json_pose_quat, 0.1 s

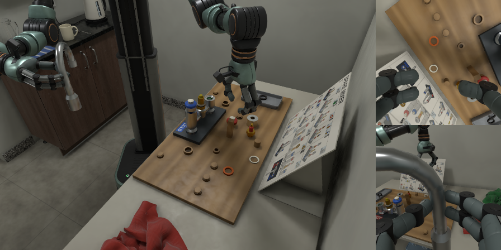R 605 -31 367, 14 97 -17, 99 -15 0, 13, tips 0 -15 144, 12 15 145, -12 14 145. L 606 450 272, -1 0 -100, -88 -47 1, 45, tips 0 32 129, 12 -30 130, -12 -30 131. Base. Camera 1230 348 717, -77 -5 -64, -4 100 -3
{"right": {"position": [0.605, -0.031, 0.367], "rotation": [0.419, -0.579, -0.501, -0.487], "gripper": 0.013, "thumb": [0.000, -0.015, 0.144], "index": [0.012, 0.015, 0.145], "middle": [-0.012, 0.014, 0.145]}, "left": {"position": [0.606, 0.450, 0.272], "rotation": [0.004, 0.858, -0.514, -0.003], "gripper": 0.045, "thumb": [0.000, 0.032, 0.129], "index": [0.012, -0.030, 0.130], "middle": [-0.012, -0.030, 0.131]}, "base": [0.000, 0.000, 0.000]}

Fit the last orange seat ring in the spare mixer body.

{"right": {"position": [0.605, -0.032, 0.368], "rotation": [0.420, -0.580, -0.501, -0.487], "gripper": 0.000, "thumb": [0.000, 0.016, 0.125], "index": [0.012, -0.014, 0.131], "middle": [-0.012, -0.015, 0.130]}, "left": {"position": [0.628, 0.440, 0.278], "rotation": [-0.002, 0.849, -0.528, 0.000]}}
